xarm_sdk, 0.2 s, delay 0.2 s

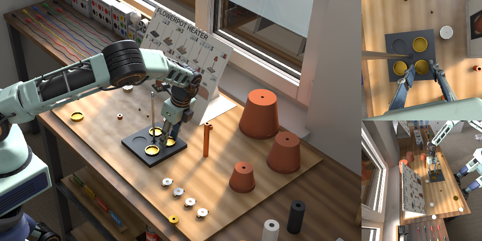R 560 -77 54, -3 26 -97, 99 10 0, 45. Base. Camera -378 -1082 1217, 55 56 -62, 71 -70 0
arm.set_servo_cartesian([560.3, -77.0, 53.6, -179.8, -15.1, 95.7])
arm.set_gripper_position(274)
base.move(0.0, 0.0, 0.0)

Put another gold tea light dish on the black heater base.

arm.set_servo_cartesian([560.2, -77.0, 53.9, -179.8, -15.1, 95.7])
arm.set_gripper_position(344)
